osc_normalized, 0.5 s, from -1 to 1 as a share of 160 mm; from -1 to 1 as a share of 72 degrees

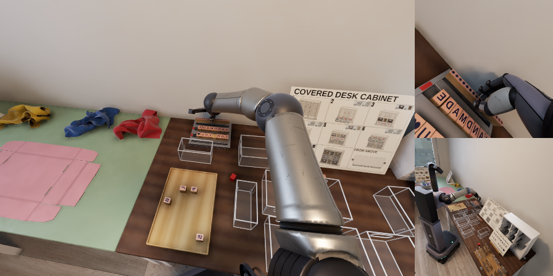R 680 -254 59, 3 -2 -100, 88 -47 4, 5, tips 13 29 104, 20 46 105, 5 47 105, -8 36 47. Base. Head -20 49. Camera 125 -28 612, 62 -22 -76, -34 -94 0

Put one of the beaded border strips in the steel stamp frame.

[0.003, -0.014, -0.038, -0.001, 0.104, -0.023, 1.00, 0.000, 0.000, 0.000, 0.000, 0.000, 0.000, 0.000, 0.000, 0.000, 0.000, 0.000, 0.000, 0.000, 0.000, 0.000, 0.000, 0.000]
